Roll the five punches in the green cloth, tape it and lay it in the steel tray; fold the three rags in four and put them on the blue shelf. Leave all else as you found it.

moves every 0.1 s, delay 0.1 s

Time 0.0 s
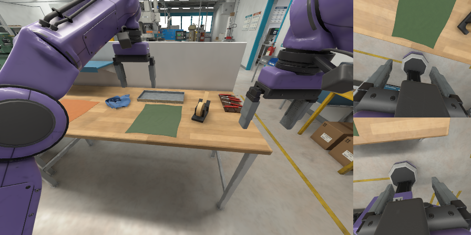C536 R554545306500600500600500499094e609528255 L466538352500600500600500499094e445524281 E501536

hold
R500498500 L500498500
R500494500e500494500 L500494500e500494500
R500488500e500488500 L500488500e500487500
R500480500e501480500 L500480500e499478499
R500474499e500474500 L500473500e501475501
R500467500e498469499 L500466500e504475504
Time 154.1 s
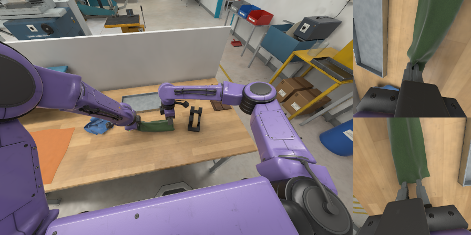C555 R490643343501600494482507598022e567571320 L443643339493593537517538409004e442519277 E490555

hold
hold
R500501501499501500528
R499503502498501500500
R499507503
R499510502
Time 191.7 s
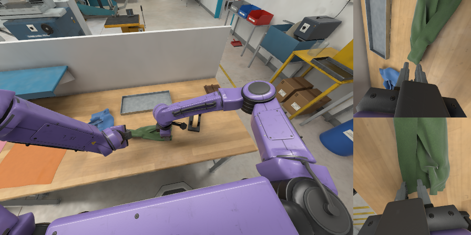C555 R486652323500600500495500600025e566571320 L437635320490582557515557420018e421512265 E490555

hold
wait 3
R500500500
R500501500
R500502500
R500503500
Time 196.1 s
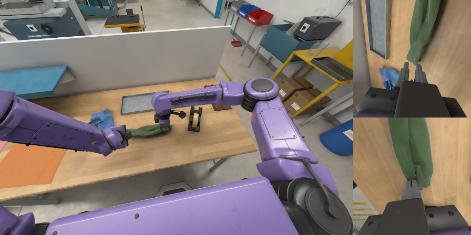C555 R485641331500600500489500599002e566567320 L437635320490582557515557420018e421512265 E490555

hold
hold
R499500504499499500500
R498500509497498500500
R496500515495497500500
R495501519492496499500
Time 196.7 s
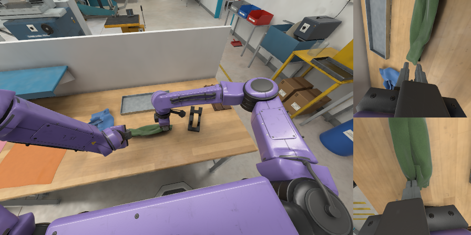C555 R484641333500600497487503599002e565567320 L437635320490582557515557420018e421512265 E490555

R495504521490496499500
R496506521488496498500
R496506518488497498500
R497505514490497499500
hold
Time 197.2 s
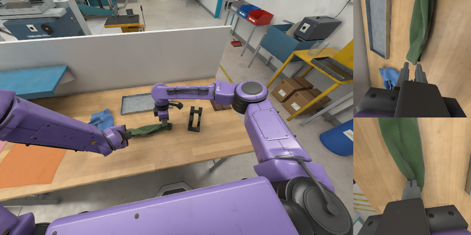C555 R483643340503598482483518597002e558571320 L437635320490582557515557420018e421512265 E490555

R499502504
hold
hold
hold
hold
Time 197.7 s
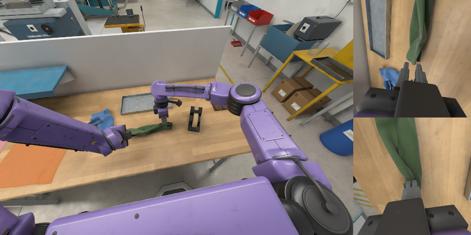C555 R482644341503598480482520596002e556572320 L437635320490582557515557420018e421512265 E490555

hold
hold
R500505503505500500500
R499509505510501501500
R499509505510501501500
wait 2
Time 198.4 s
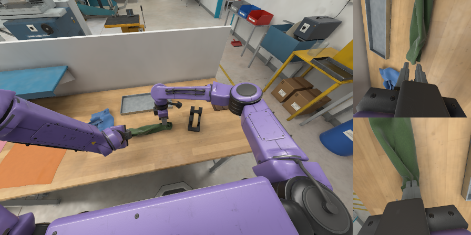C555 R482646343502599489482512598002e557572320 L437635320490582557515557420018e421512265 E490555

hold
hold
hold
R500500500500500500520
hold
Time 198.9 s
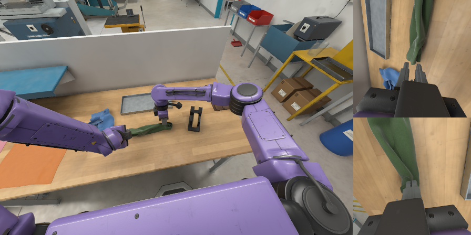C555 R482646343502599489482511598013e558572320 L437635320490582557515557420018e421512265 E490555

hold
hold
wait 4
R500501500501500500500
R500503501504500500500
R500505501508500501500e506503500
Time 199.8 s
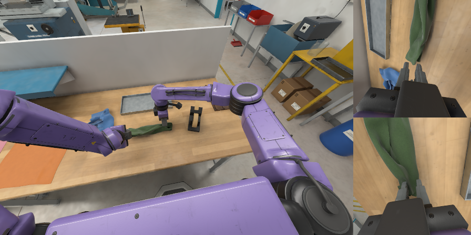C555 R482646343502600490482510598022e558572320 L437635320490582557515557420018e421512265 E490555

R500506501510499502500e509502500
R499506501511499502500
R499507501511499502500
R499506501510500502500
hold
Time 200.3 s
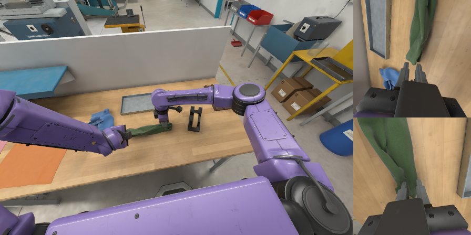C555 R482649343500600504482496598022e560572320 L437635320490582557515557420018e421512265 E490555

hold
R500500500499500500500
hold
hold
hold
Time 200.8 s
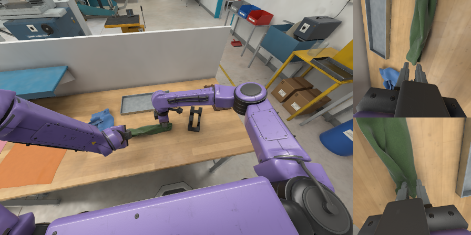C555 R482649343499600505482495598022e561572320 L437635320490582557515557420018e421512265 E490555

hold
hold
hold
R499501504
R498501508502500500500
R497501511
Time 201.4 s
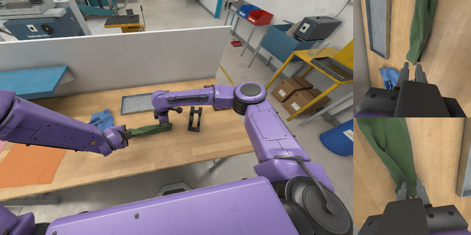C555 R482649344499600505482495598022e560572320 L437635320490582557515557420018e421512265 E490555

R497502513503500501500
R497502514503500501500
R497503513503500501500
R498502510
hold
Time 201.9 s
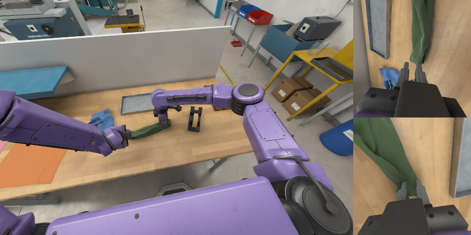C555 R480649349498600509482491598022e559572320 L437635320490582557515558420018e421512266 E490555

hold
hold
hold
hold
R500493501500500499507
R500482502498501499500e500493500
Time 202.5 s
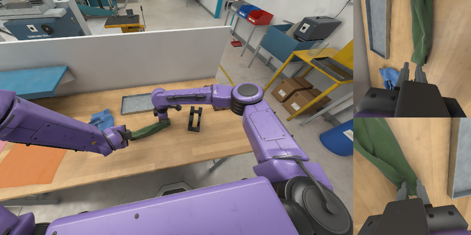C555 R480649349498600509481491598025e558572320 L437635320490582557515558420018e421512266 E490555

R502467503497501499500e501485500
R506456505495501499500e504482500
R514453508492503499500e508479499
R522455512490505499500e511482499
R529460517487507499500
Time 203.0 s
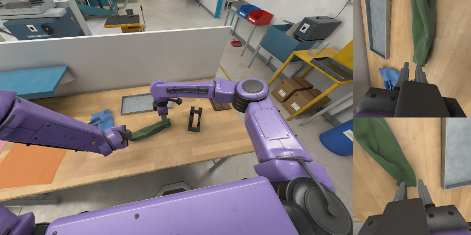C555 R484634352500600502484498599029e561565320 L437635320490582557515558420018e421512266 E490555

R534463520486508499500
R537465522486509499500
R538467522486509499500
R540470523486510499500e506493499
R542474523485510499500e503496499
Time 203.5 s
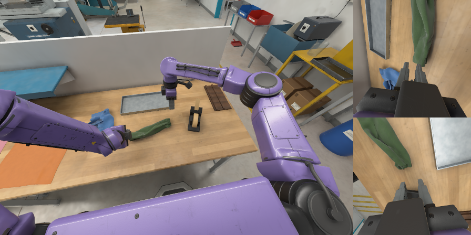C555 R496622359500599485495515599029e565560319 L437635320490582557515557420018e421512265 E490555

R545480523486509499500e503500500
R547487523486508500500
R549494523487508500500
R550501522488508501500
R550505521489508501500
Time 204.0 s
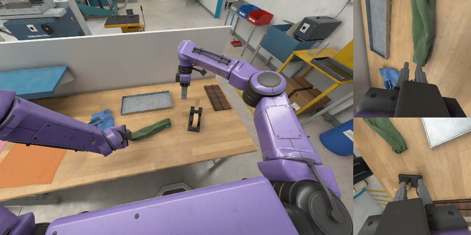C555 R514615368497594467506533594029e566561319 L437635320490582557515557420018e421512265 E490555

R549507520489507501500
R542507517491506500500
R532505513493505500500
R520504508
hold
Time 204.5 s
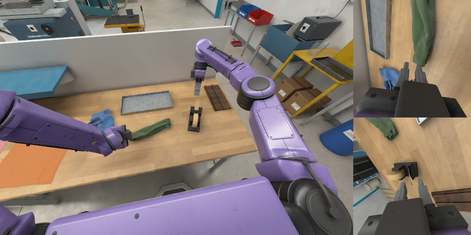C555 R530618375493589455514545588029e560566320 L436635320490582557515557420018e421512265 E490555

hold
hold
hold
hold
R499504496499500500500
R499508492
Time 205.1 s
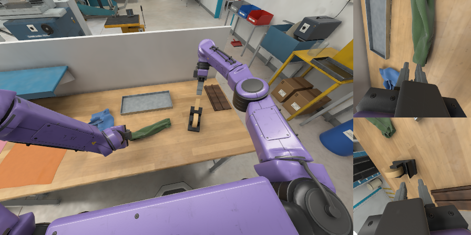C555 R532618376493589454515546587029e560567320 L437635320490582557515557420018e421512265 E490555

R498515487498500500500
R498519483498499501500e527504499
R498519484e525507498
R498516486
hold
